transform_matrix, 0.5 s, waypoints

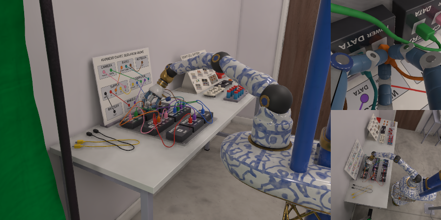R 738 -128 868, 37 47 -80, 49 63 60, 6, tips 0 -6 143, 12 5 146, -13 5 145. Base. Camera -92 1018 1375, 49 -80 -34, -85 -52 0
matrix: -0.786 0.494 0.372 0.738 0.619 0.627 0.473 -0.128 0.000 0.602 -0.798 0.868; gripper: 0.006; thumb: 0.000 -0.006 0.143; index: 0.012 0.005 0.146; middle: -0.013 0.005 0.145
base: 0.000 0.000 0.000

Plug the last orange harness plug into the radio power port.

matrix: -0.786 0.496 0.369 0.737 0.619 0.628 0.472 -0.128 0.002 0.599 -0.800 0.859; gripper: 0.000; thumb: 0.000 0.002 0.138; index: -0.008 -0.004 0.134; middle: 0.006 -0.004 0.134
